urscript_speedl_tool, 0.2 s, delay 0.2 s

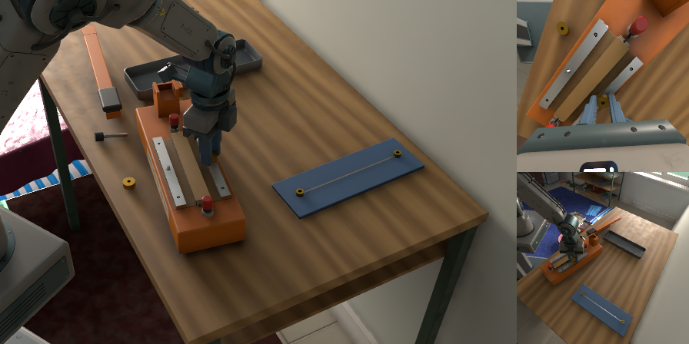R -56 822 942, 0 100 1, 42 -1 91, 21. Base. Camera 909, 3 68 74, 100 -4 0

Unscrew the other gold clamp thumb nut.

speedl(in_tool([0.000, 0.000, 0.000, 0.00, 0.00, 0.00]), a=5)
rq_move(183)
set_base([0.000, 0.000, 0.00])
